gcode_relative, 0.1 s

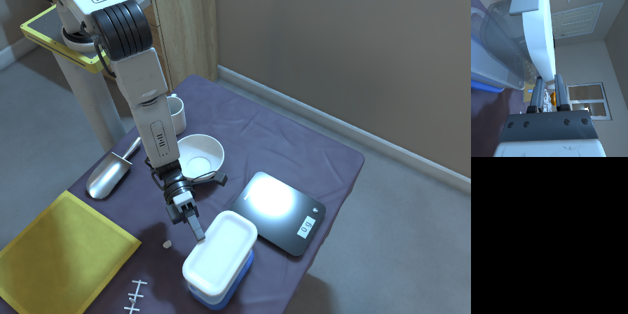R 596 -231 862, 87 -49 -7, 4 -8 100, 16. Camera 806 -425 1557, -31 48 -82, 84 55 1

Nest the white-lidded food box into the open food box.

G91 G1 X-0.3 Y-1.6 Z-2.0 A-0.1 B0.0 C-0.2 S0.0
